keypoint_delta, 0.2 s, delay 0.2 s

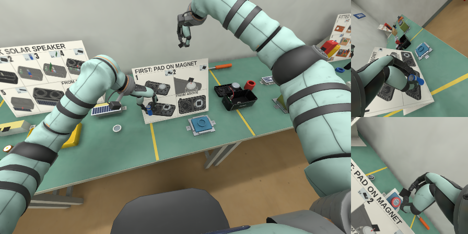R 35 257 545, -1 100 3, -40 -3 92, 11, tips 15 23 91, 15 54 92, 5 38 54. L -96 390 323, 0 100 0, -91 0 -42, 12, tips 13 -25 104, 20 -49 106, 6 -49 105. Base. Head -8 47. Camera 552, 1 81 58, 100 -2 0

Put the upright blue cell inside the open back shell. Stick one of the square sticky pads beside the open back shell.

R501501501496499509505499489t500504498i501495498m500500500 L501500501510500504489500494t501493498i499505498m500503499 B510434463
